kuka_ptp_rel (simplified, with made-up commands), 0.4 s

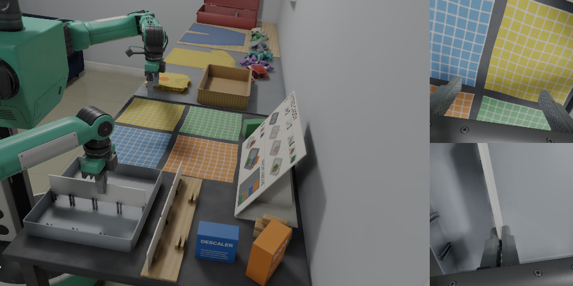R joints 85 76 -85 130 -92 91 -121, 427 -347 886, 1 0 -100, 9 100 0, 3. L joints 96 47 -84 122 99 -97 76, 468 178 966, 0 0 -100, 0 100 0, 110. Torso joints 537. Base. Camera 703 -1055 1523, 2 84 -53, 99 4 11

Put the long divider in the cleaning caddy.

R: PTP_REL {A1 -1.04, A2 -0.01, A3 -0.52, A4 -0.02, A5 -1.17, A6 -1.01, A7 0.01}
R: GRIP(0.0)
